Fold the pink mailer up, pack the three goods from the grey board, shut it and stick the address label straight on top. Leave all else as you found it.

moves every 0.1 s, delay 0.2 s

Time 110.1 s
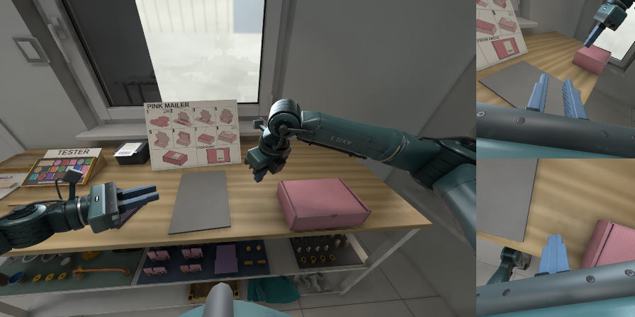C536 R515583339485596523583500556000e594545306 L447580323582517555556500417023e365553229

hold
hold
hold
L480499514492492491505
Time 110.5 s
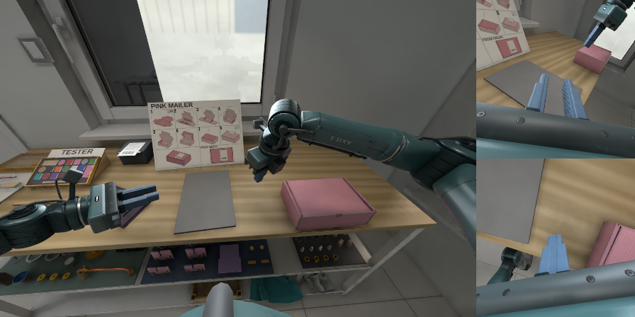C536 R515583339485596523583500556000e594545306 L447580323582517555556500417023e365553229

L459499528484485482500
L449499534480481477500
L450498534480481477500
L449498534480480477500
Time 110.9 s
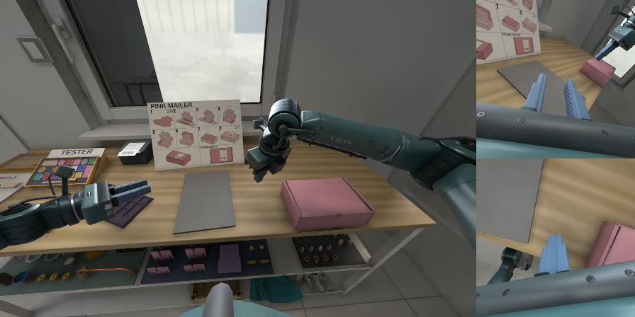C536 R515583339485596523583500556000e594545306 L431579334572512568567466434028e365553229

L450497534480481478500
L450498534480481478500
L450497535480480477500
L450498534480480477500
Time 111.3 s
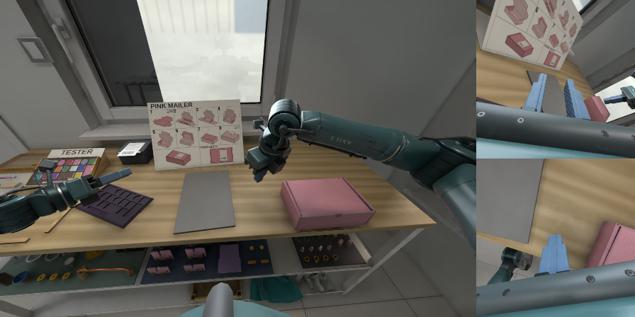C536 R515583339485596523583500556000e594545306 L412578347558513580565434463028e365554231

L450497534480481477500
L449498534480481477500
L450499534480480477500
L453501533479480477500
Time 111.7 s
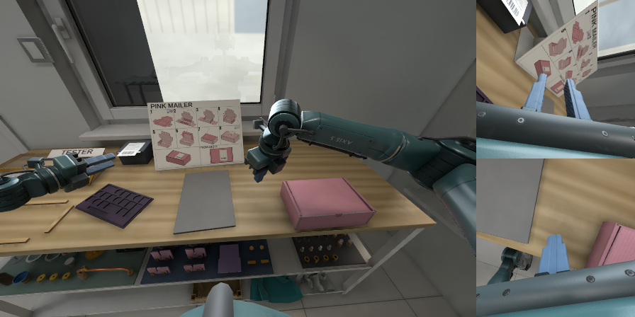C536 R515583339485596523583500556000e594545306 L391578362541522589544410502028e366553239

L456504533481482478500
L471520533490488484500
L489537530499494491500
L499533519502497496500
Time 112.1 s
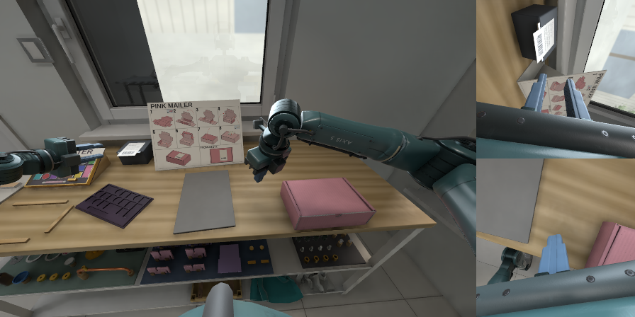C536 R515583339485596523583500556000e594545306 L374580376528534590513406531028e369551253

L500515507
hold
L501501499
hold
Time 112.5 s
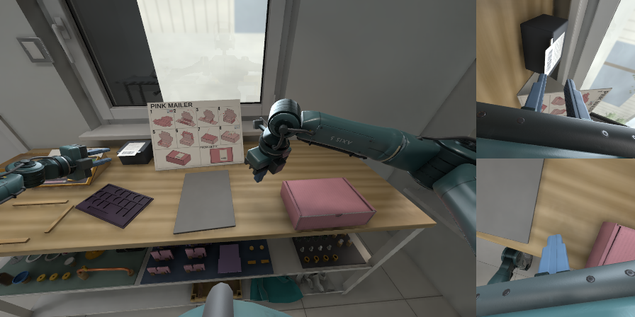C536 R515583339485596523583500556000e594545306 L374588381527531591509405530028e372557258

hold
hold
L499501500
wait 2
L501500500
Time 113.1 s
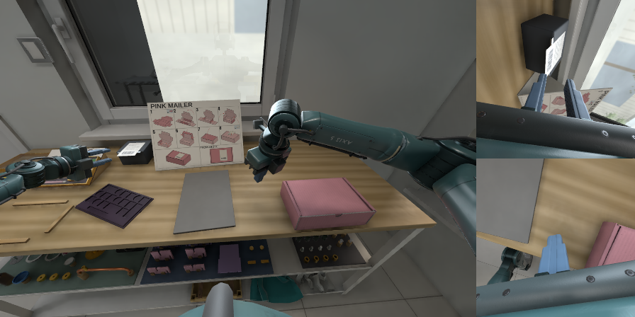C536 R515583339485596523583500556000e594545306 L374588381527531591509405530028e372557258

hold
L502507505502501499500
L505519514506501498500
L508525522506501498500
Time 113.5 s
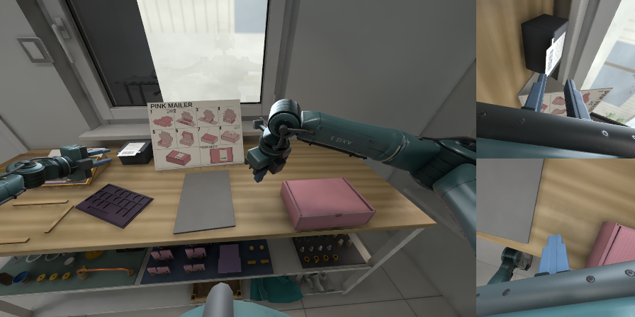C536 R515583339485596523583500556000e594545306 L374589382527530591508405529028e373559259

L509521527
L508511527502500500500
L506506521502500500500
L503503512
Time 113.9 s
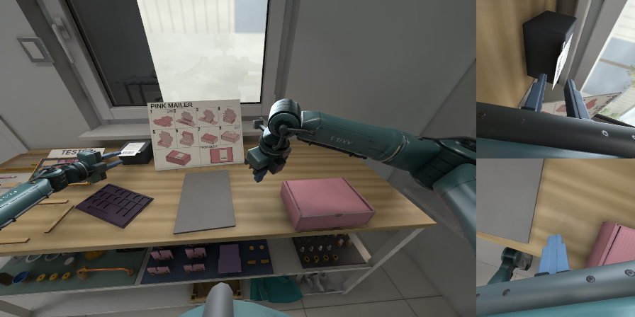C536 R515583339485596523583500556000e594545306 L378598393529524593507403522028e382568271

hold
L500500501
hold
L500500500500500500471
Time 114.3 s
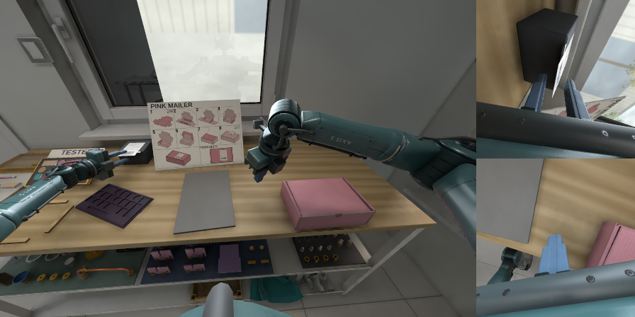C536 R515583339485596523583500556000e594545306 L379598395529523593507403522028e386569275

hold
hold
hold
hold
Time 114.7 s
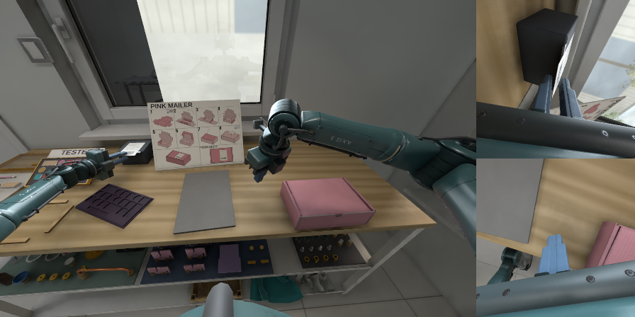C536 R515583339485596523583500556000e594545306 L379598395529523593507403522002e386569275

hold
L500500499501500501500
L499495498504500500500
L498484493507500499500
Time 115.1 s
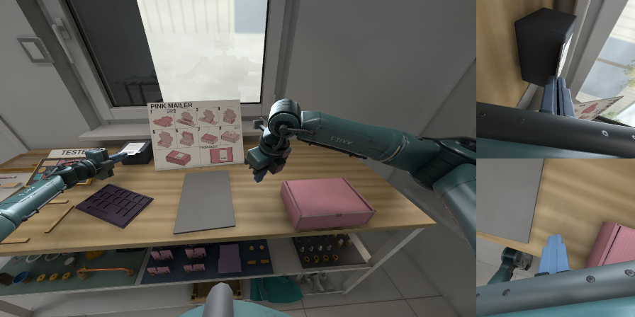C536 R515583339485596523583500556000e594545306 L379596395529520594505402519000e386569274

L495471486509500498500
L494460484510500498500
L496455486508500498500
L498463491506501499500
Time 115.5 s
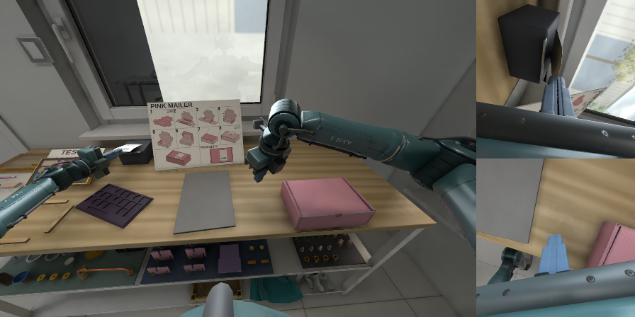C536 R515583339485596523583500556000e594545306 L377586391529509595502400509000e380570267

L499481496
hold
L500500500
hold
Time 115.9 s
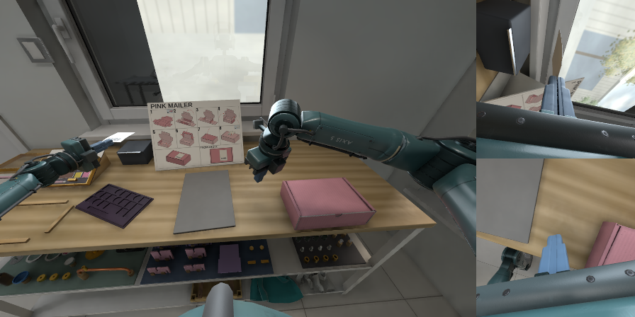C536 R515583339485596523583500556000e594545306 L376577388530504595501400504000e377567263

L502501487
L507502464500499499500
L514502448
L522501447e481492444
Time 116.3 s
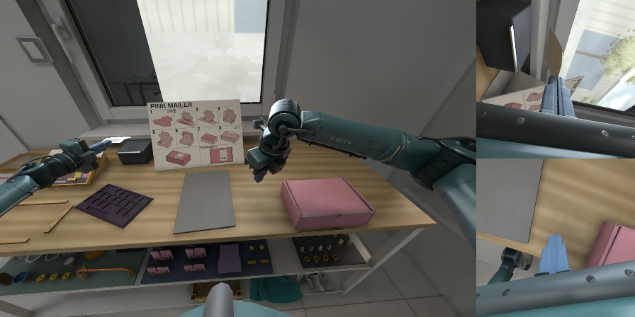C536 R515583339485596523583500556000e594545306 L378577379529504596500400504000e374568255

L529501453e487490452
L541502462500500501500
L553502470
L560502478
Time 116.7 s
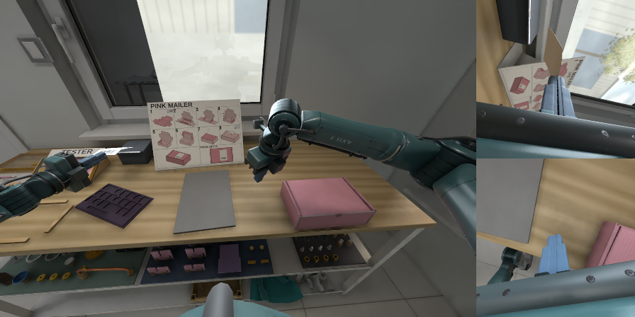C536 R515583339485596523583500556000e594545306 L392578360528504596501400504000e368565234

L561501483
L562500484
L562500484500499500500
L562500485
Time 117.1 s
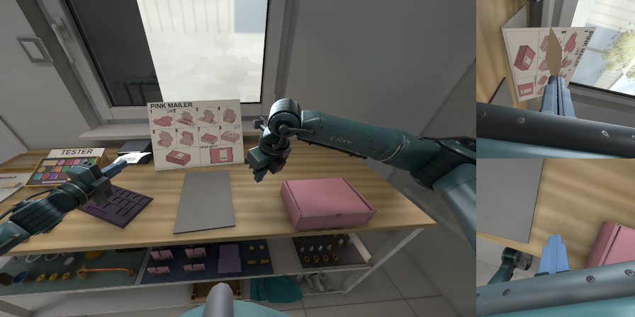C536 R515583339485596523583500556000e594545306 L415578353528504596501400504000e372577230

L562500485
L563500485e533542512
L563500484e540543513
L563501484500500499500e544540515
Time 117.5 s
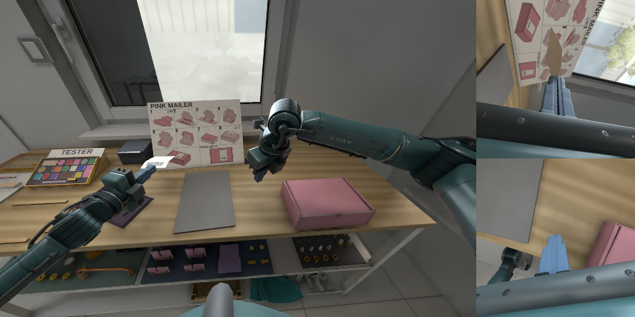C536 R515583339485596523583500556000e594545306 L444578345527504596501400504000e383594234

L563501484e548536516
L563500485500499500500e553533515
L557499486e551527511
L535499491
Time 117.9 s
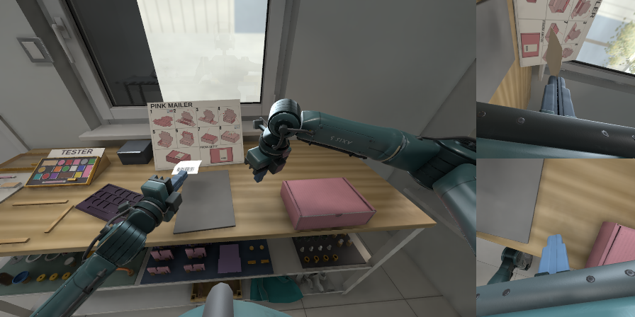C536 R515583339485596523583500556000e594545306 L470578339526504597501400504000e404610240

hold
L500501500
hold
hold
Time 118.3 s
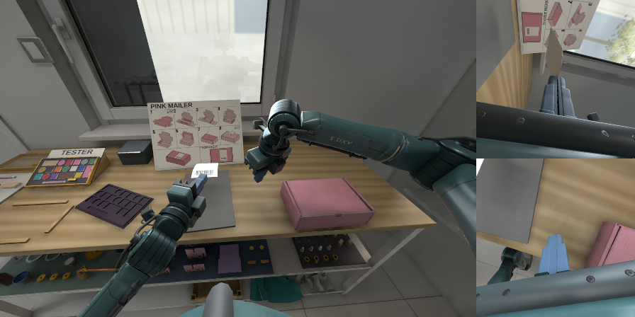C536 R515583339485596523583500556000e594545306 L476578337526504597501400504000e412614242

hold
L499501501
hold
hold
hold
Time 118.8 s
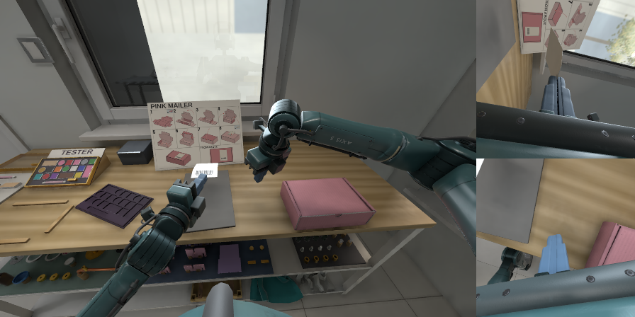C536 R515583339485596523583500556000e594545306 L476578337526504597501400504000e412614241

B499499500
B498496500
B496491500
B494485500
B492481500
B491477501
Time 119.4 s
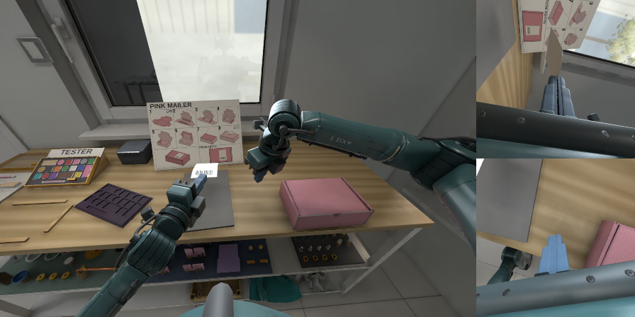C536 R515583339485596523583500556000e595545305 L476578337526504597501400504000e413613241

B489473501
B488469501
B486466500
B485465500
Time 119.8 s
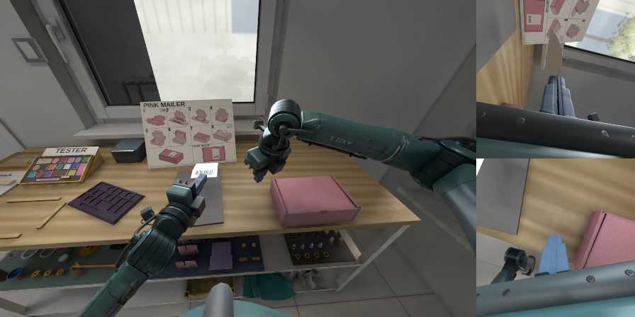C536 R515583339485596523583500556000e594545306 L476578337526504597501400504000e412613241

B485463501
B485462501
B484461501
B484462500
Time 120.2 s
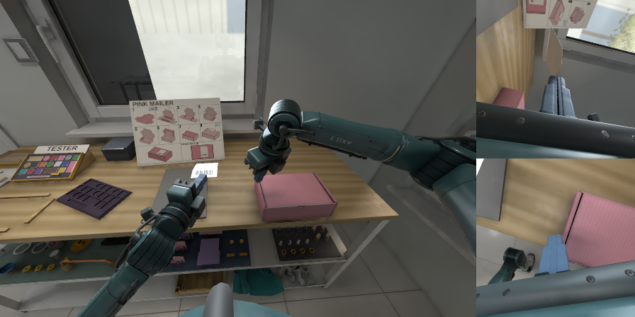C536 R515583339485596523583500556000e594545306 L476578337526504597501400504000e412613241

B484462500
B485464501
B486466501
B487469501
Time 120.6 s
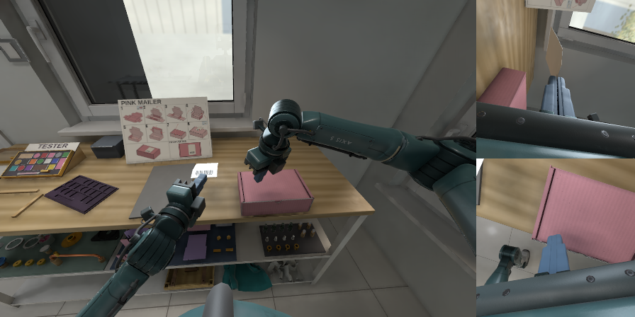C536 R515583339485596523583500556000e596545305 L476578337526504597501400504000e414613241

B489472500
B490476500
B492480500
B494484501
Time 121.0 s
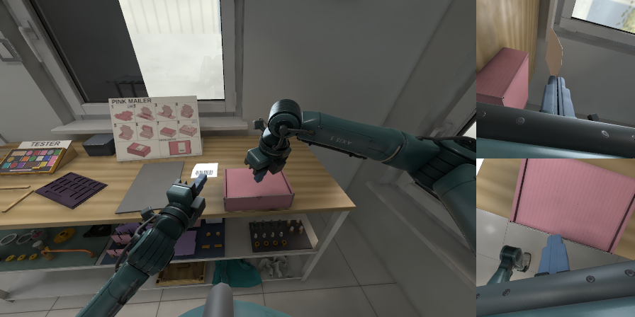C536 R515583339485596523583500556000e594545306 L475578337526504597501400504000e412614241

B496489500
B497494500
hold
hold
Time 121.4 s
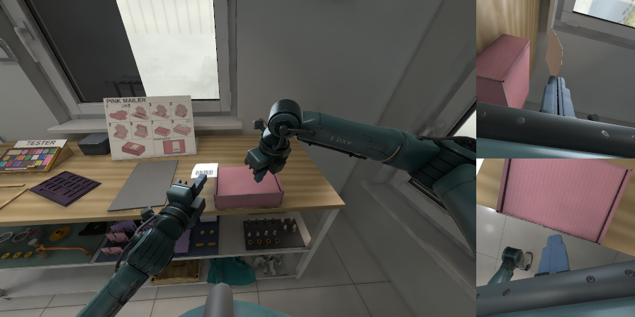C536 R515583339485596523583500556000e594545305 L475578337526504597501400504000e412614241

hold
hold
hold
R510497519 L519505506
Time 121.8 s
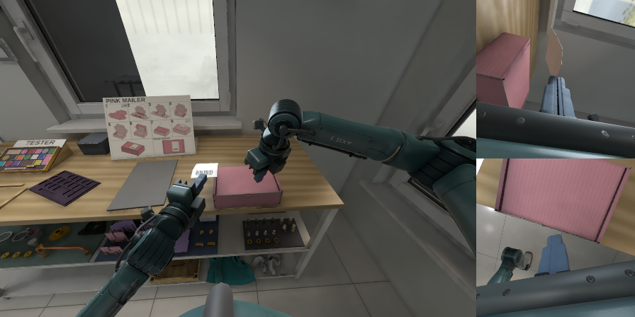C536 R515583339485596523583500556000e594545306 L476578337526504597501400504000e412614241

R519493539 L537510511
R523492550500499500500 L548513514
R518494550 L547513513
R504498549 L545513512500501500500
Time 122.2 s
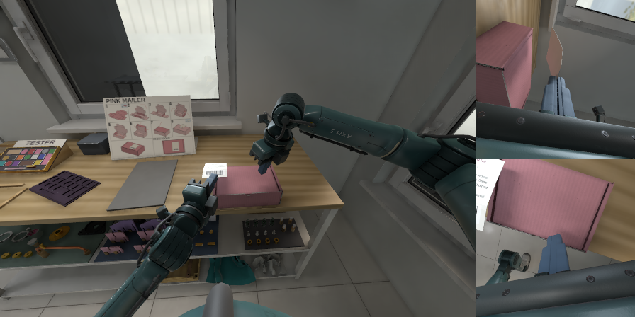C536 R522580355485596522582500557000e594544305 L490582342526504597501400504000e424617245

R488504546 L545515512
R471513530 L545517513
R463518512 L541516512e532498509
R472514502 L527510507e517497509
